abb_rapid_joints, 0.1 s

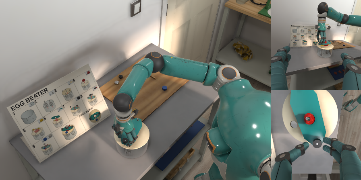R joints 107 47 -71 85 -82 95 109, 526 -91 144, 0 0 -100, -69 73 0, 35, tips 0 -26 145, 12 26 147, -12 25 146. L joints 24 41 18 117 -69 66 -135, 454 196 197, 36 -93 -7, -93 -37 0, 126, tips 0 75 145, 12 -74 147, -12 -74 147. Torso joints 448. Base. Camera 574 609 1170, -9 -69 -72, -99 14 0
T_ROB_R: MoveAbsJ [106.9,47.3,-70.7,85.3,-82.4,95.2,108.6], vmax, fine, tool0;
T_ROB_R: g_MoveTo 34.9;
T_ROB_R: Set_thumb [0.0,-26.5,145.5];
T_ROB_R: Set_index [11.5,25.9,146.6];
T_ROB_R: Set_middle [-11.5,25.3,146.4];
T_ROB_L: MoveAbsJ [24.3,40.9,17.6,116.8,-69.3,66.1,-135.3], vmax, fine, tool0;
T_ROB_L: g_MoveTo 126.1;
T_ROB_L: Set_thumb [0.0,75.1,145.4];
T_ROB_L: Set_index [11.5,-74.1,146.5];
T_ROB_L: Set_middle [-11.5,-74.1,146.5];
Set_torso [448.4];
Set_base [0.0,0.0,0.0];

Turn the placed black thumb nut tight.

T_ROB_R: MoveAbsJ [109.5,48.6,-69.2,84.1,-80.2,98.5,104.6], vmax, fine, tool0;
T_ROB_R: g_MoveTo 35.1;
T_ROB_R: Set_thumb [0.0,-26.4,145.5];
T_ROB_R: Set_index [11.5,25.4,147.1];
T_ROB_R: Set_middle [-11.5,25.5,146.1];
